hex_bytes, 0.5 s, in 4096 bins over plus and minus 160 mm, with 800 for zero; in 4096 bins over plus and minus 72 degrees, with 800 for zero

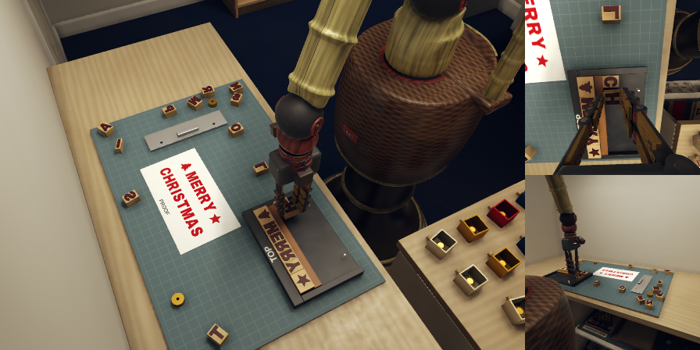R 63 811 524, 0 100 0, 89 0 45, 33. Base. Camera 887, 0 80 60, 100 0 0

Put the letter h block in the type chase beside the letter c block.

8087FA90D8037F7800C87800800800
